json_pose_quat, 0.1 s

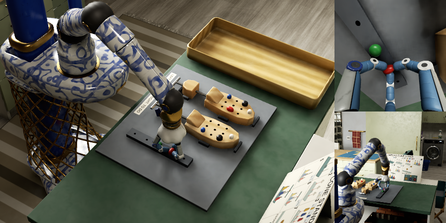R 553 -117 26, 1 4 -100, 85 52 3, 16, tips 0 -16 132, 14 8 132, -14 8 133. Base. Camera 1097 -1032 1357, -36 58 -73, 84 54 1
{"arm": {"position": [0.553, -0.117, 0.026], "rotation": [0.007, -0.488, -0.873, -0.019], "gripper": 0.016, "thumb": [0.000, -0.016, 0.132], "index": [0.014, 0.008, 0.132], "middle": [-0.014, 0.008, 0.133]}, "base": [0.000, 0.000, 0.000]}

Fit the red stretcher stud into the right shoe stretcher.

{"arm": {"position": [0.553, -0.117, 0.030], "gripper": 0.002, "thumb": [0.000, -0.014, 0.132], "index": [0.012, 0.007, 0.131], "middle": [-0.010, 0.006, 0.131]}}
